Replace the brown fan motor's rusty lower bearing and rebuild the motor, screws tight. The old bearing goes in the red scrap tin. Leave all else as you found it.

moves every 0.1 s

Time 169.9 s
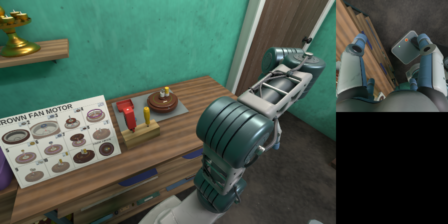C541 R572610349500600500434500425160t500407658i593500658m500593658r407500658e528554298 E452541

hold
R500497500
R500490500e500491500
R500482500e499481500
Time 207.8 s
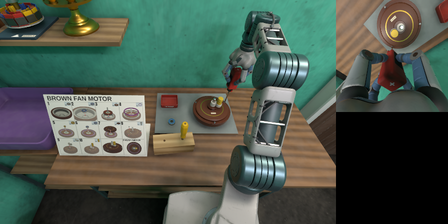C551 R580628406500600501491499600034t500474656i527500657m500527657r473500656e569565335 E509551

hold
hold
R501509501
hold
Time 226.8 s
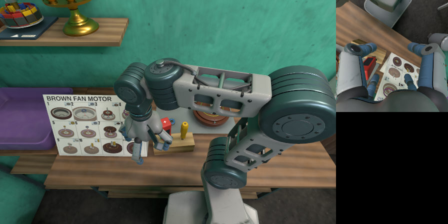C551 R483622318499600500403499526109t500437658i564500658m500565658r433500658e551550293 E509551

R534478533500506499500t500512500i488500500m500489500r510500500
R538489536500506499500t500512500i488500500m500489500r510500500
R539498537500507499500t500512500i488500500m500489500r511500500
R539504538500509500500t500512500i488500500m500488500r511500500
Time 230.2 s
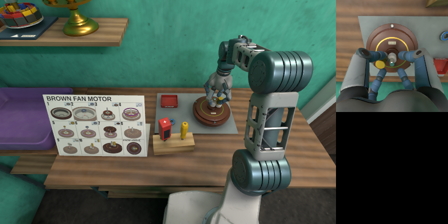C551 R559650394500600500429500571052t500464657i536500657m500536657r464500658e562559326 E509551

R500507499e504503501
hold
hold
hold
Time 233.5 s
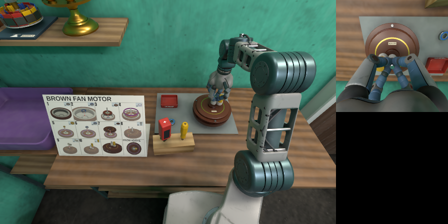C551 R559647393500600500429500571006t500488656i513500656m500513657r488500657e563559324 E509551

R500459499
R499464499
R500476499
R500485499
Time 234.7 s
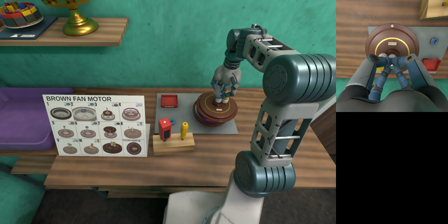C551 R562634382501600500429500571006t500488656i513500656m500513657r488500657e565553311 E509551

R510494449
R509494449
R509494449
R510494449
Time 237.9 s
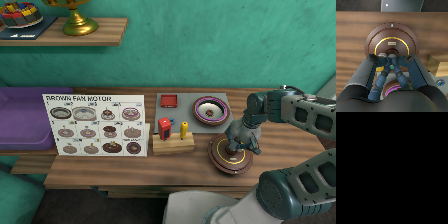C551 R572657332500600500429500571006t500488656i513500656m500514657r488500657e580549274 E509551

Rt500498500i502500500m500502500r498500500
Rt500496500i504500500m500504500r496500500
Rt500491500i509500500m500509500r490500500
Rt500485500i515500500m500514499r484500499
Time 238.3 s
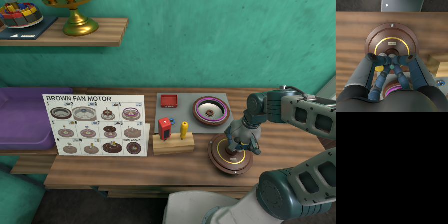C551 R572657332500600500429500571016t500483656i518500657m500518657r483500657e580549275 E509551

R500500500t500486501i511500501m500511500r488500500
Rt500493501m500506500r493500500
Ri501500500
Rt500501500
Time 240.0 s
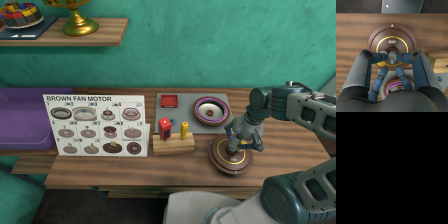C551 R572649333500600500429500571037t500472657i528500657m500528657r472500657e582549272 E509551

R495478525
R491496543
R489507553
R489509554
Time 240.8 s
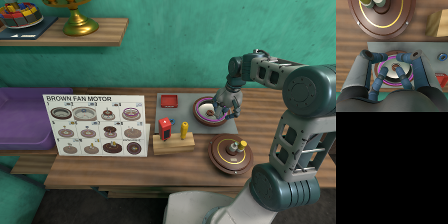C551 R564652373500600499429501571037t500472657i528500657m500528657r472500657e573554307 E509551

R490511550
R490512546
R493516537
R495520526
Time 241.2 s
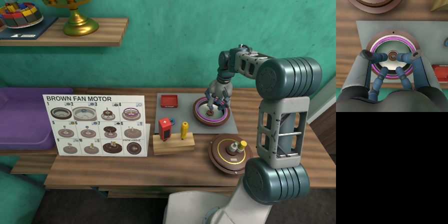C551 R560658390500600499429501571037t500472657i528500657m500528657r472500657e568562324 E509551

R497523515
R499524507
R499520503
R500513501
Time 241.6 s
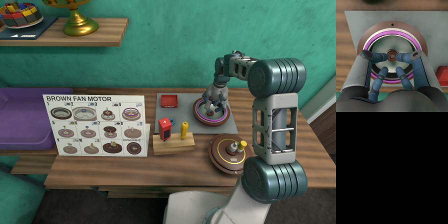C551 R559667394500600500429501571037t500472657i528500657m500528657r472500657e566567331 E509551

R500506500
hold
hold
hold
hold
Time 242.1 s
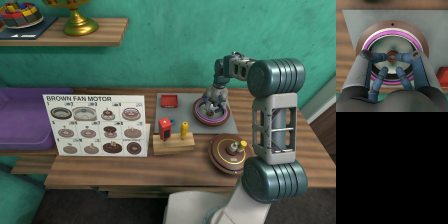C551 R559668394500600500429500571037t500472657i528500657m500528657r472500657e566567331 E509551

R500506500
R500512500
R499516500
R499516500
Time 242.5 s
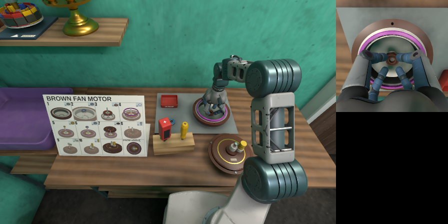C551 R559673394500600500429500571037t500472657i528500657m500528657r472500657e566569333 E509551

R500515500
R501513499e503508502
Re503506501
R500502500
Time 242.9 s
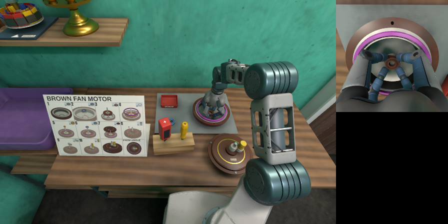C551 R559677394500600500429500571038t500472658i529500657m500529657r471500657e566571334 E509551

Ri499500500r501500500
R500502500
Ri501500500m500495500r505500500
Rm500500501
Rt500508497i489500496m500489496r511500496
Rt500524488i464500480m500466480r534500480
Rt500537476i448500459m500449458r551500458
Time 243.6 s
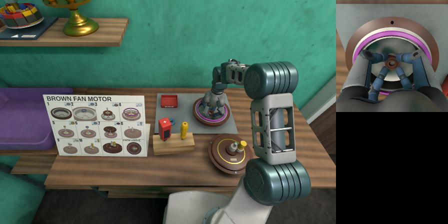C551 R559677394500600500429500571034t500473657i527500657m500526657r474500657e567571334 E509551

Rt500540471i445500450m500446449r554500449
Rt500539472i447500451m500447451r553500450
Rt500533477i452500456m500453456r547500456
hold
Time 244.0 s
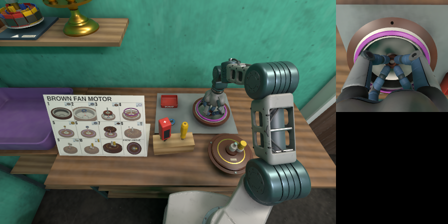C551 R559676394500600501429500571021t500479653i521500654m500519654r481500654e567571334 E509551

hold
R500504499
R500501499
R500500500
R500498500
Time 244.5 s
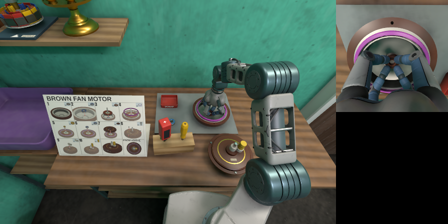C551 R559676394500600500429500571021t500479654i521500654m500519654r481500654e567571334 E509551

R500497500
R500496500
R500495500
hold
R500494499
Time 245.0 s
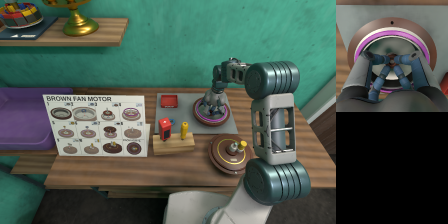C551 R559675393500600500429500571021t500479654i521500654m500519654r481500654e567571333 E509551

R500494499
hold
hold
hold
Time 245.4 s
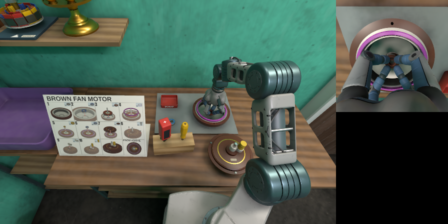C551 R559674393500600500429500571021t500479654i521500654m500519654r481500654e567570333 E509551

hold
R500493500
R500485500
R499473501
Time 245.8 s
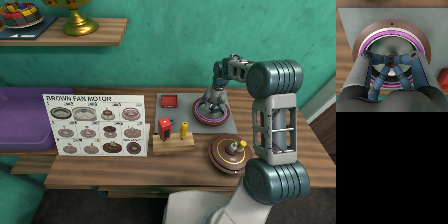C551 R559670393500600500429500571021t500479654i521500654m500519654r481500654e567569332 E509551

R495465502
R481468507
R466478512
R455490517
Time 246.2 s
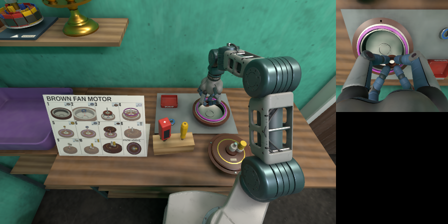C551 R549658397500600500429500571021t500479654i521500654m500519654r481500654e563566330 E509551

R450497519
R448500520
R447501519
R447501519
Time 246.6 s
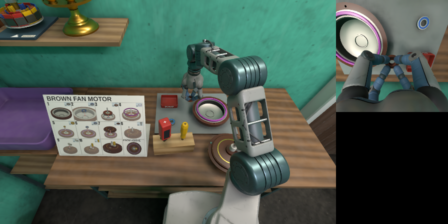C551 R530658404501600500429501571021t500479654i521500654m500519654r481500654e549571339 E509551

R448500519
R451501518
R456504517
R466511513
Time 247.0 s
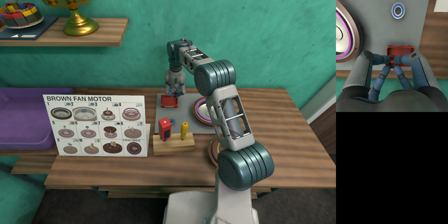C551 R507659413501600500429501571021t500479654i521500654m500519654r481500654e534579346 E509551

R476518509
R488518505
R495515502
R499508500
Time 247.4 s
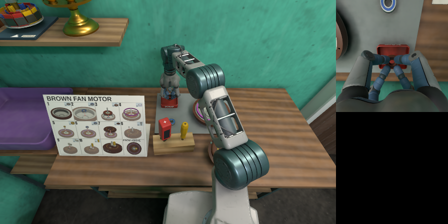C551 R502666415501600500429501571021t500479654i521500654m500519654r481500654e529585350 E509551

R500503500
hold
hold
R499505501
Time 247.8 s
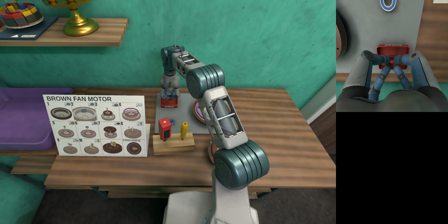C551 R502667415500600500429500571021t500479654i521500654m500519654r481500654e529585350 E509551

R498510501500499501500
R498515501e502510503
R500517501
R500516500
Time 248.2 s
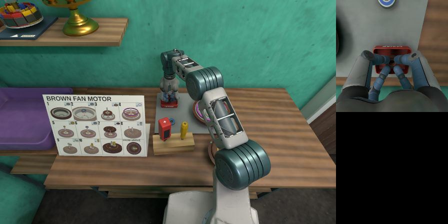C551 R501673415500600500429500570021t500479654i521500654m500519654r481500654e529589351 E509551

R500512500
R500507500
hold
hold
Ri453500456m500454456r546500456
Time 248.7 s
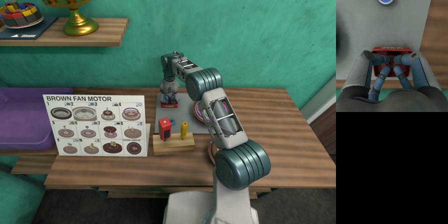C551 R501676415500600500429500570021t500479654i521500654m500519654r481500654e529590352 E509551

Rt500524485i462500471m500463471r537500471
Rt500505498i487500493m500489493r511500493
Rt500490503i509500502m500510502r490500502
Rt500487504i513500503m500514503r486500503
Rt500485505i515500504m500517505r483500505
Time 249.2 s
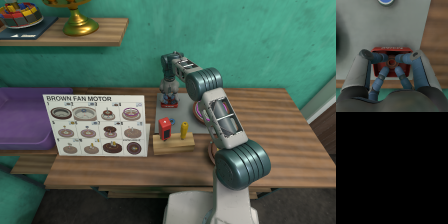C551 R501676415500600500429500570038t500470657i528500656m500527656r473500656e529590352 E509551

Rt500491503i514500504m500511503r490500503
Rt500499500i504500501m500503501r497500501
Ri499500500
hold
Rt500501500r501500500
Rt500501500m500499500
hold
R500499500t500496500i503500500m500503500r497500500
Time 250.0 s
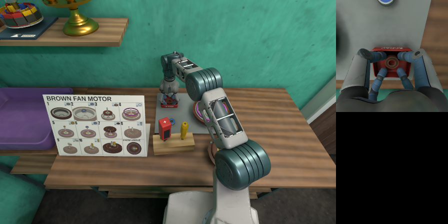C551 R501676415500600500429500570047t500467657i533500658m500533658r467500658e529590352 E509551

R500494500t500496500
R500486500
R501476498r498500500
R501469494500501500500
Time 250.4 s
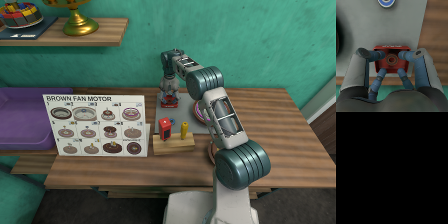C551 R501670415500600500429500570054t500463658i536500658m500536658r464500658e529587350 E509551

R502476479500508499500
R504487463500515499500
R505494452500520500500
R506497448499521501500
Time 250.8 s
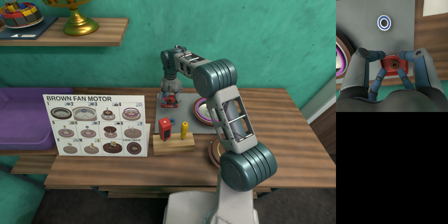C551 R503663401500600501443499582054t500463658i536500658m500536658r463500658e534574340 E509551

R505500449499521500500
R504501452499520500500
R503506463499517500500
R503512475499514500500
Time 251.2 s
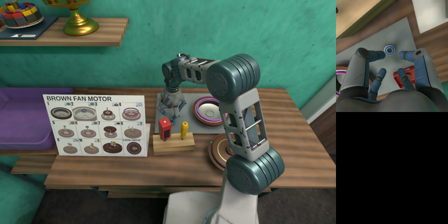C551 R504663383500600501467499594054t500463658i536500658m500536658r463500658e539564328 E509551

R502515487499511500500
R501514494499507500500
R500508499
R500503500500501500500
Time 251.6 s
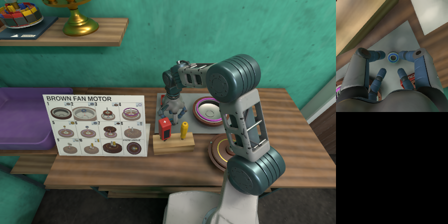C551 R505669378500600500480500598054t500463658i536500658m500536658r463500658e538564328 E509551

hold
hold
hold
R499504501
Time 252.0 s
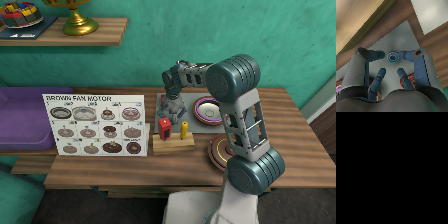C551 R505669378500600500481500598054t500463658i536500658m500536658r463500658e538564328 E509551

R498509501
R498514501e497509506
R499517501e498510506
R500515500
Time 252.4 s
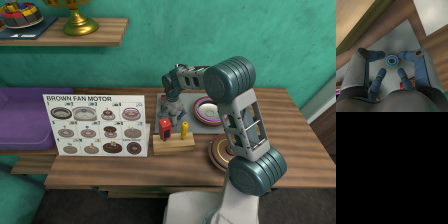C551 R504675379500600500481500598054t500463658i536500658m500536658r463500658e537567330 E509551

R500511500
R500506499
R500502500
hold
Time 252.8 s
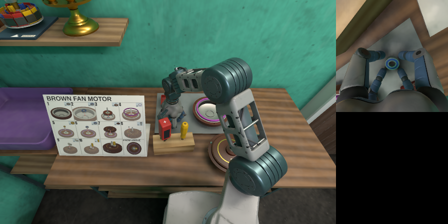C551 R504678379500600500481500598054t500463658i536500658m500536658r463500658e536569331 E509551

hold
Rt500505500i494500500m500494500r506500500
hold
Rt500505500
Rt500505500i494500500m500494500r506500500
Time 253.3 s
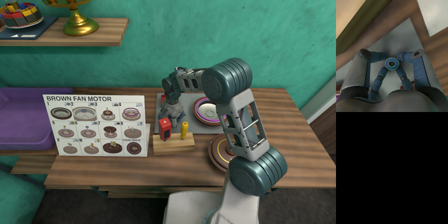C551 R504678379500600500481500598043t500469658i531500658m500531658r469500658e536569331 E509551

Rt500505500i494500500m500494500r506500500
Rt500505500i494500500r506500500
Rt500503500i497500500r506500500
Rt500505498i492500497m500492497r508500497
Rt500510495i483500492m500483492r516500492
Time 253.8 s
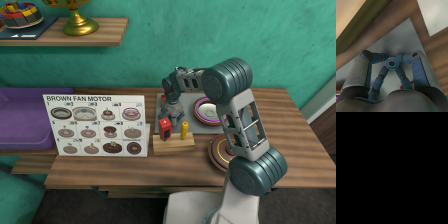C551 R504678379500600500481500598036t500472658i528500658m500527658r473500658e536569331 E509551

Rt500514493i477500488m500477488r522500488
Ri478500489m500478489
Rr521500490
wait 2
R500494500
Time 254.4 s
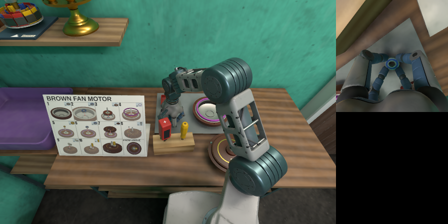C551 R504678378500600500481500598034t500473657i527500657m500526657r474500657e536569331 E509551

R500486500
R500474500
R503465500
R513461503
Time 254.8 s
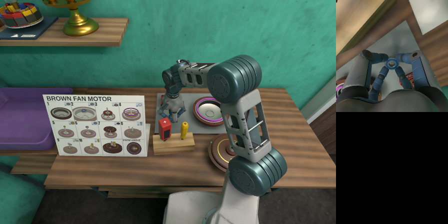C551 R505666379500600500481500598034t500473657i527500657m500526657r474500657e539565327 E509551

R526463507
R540477512
R549491514
R553499514
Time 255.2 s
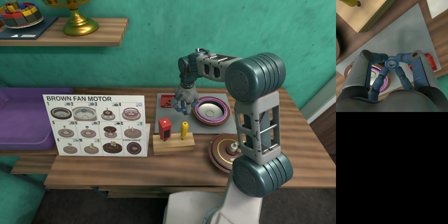C551 R523658384500600500481500598034t500473657i527500657m500526657r474500657e549561324 E509551

R553501514
R553501514
R552500514
R549501513
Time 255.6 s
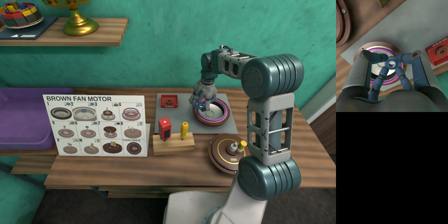C551 R545658390500600500481500598034t500473657i527500657m500526657r474500657e559562326 E509551

R544502512
R534507509
R523513506
R513518504
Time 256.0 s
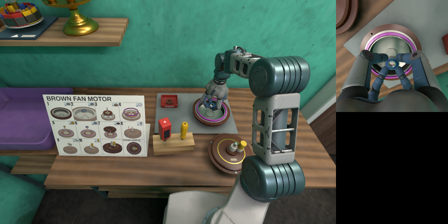C551 R559662393500600500481500598034t500473657i527500657m500526657r474500657e566564329 E509551

R506520502
R502516501
R500510500e502506502
R500505499
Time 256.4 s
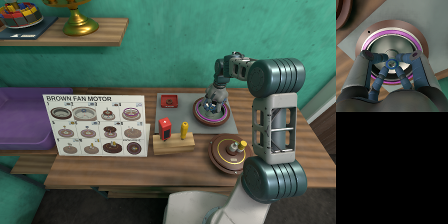C551 R559668394500600500481500598034t500473657i527500657m500526657r474500657e566567331 E509551

hold
hold
hold
hold
R499503500
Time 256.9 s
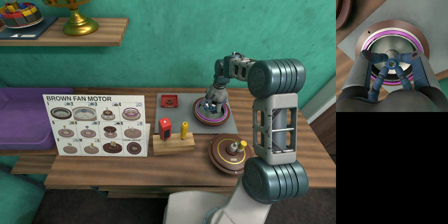C551 R559668394500600500481500598034t500473657i527500657m500526657r474500657e567567331 E509551

R499507500
R499510501
R499511500
R500511500
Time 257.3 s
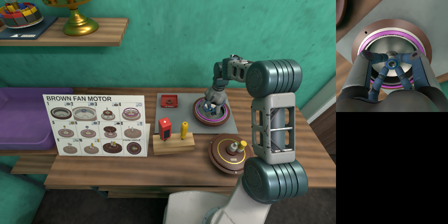C551 R559672394500600500481500598034t500473657i527500657m500526657r474500657e566569333 E509551

R500509500
R500508500
R500507500
R500504500
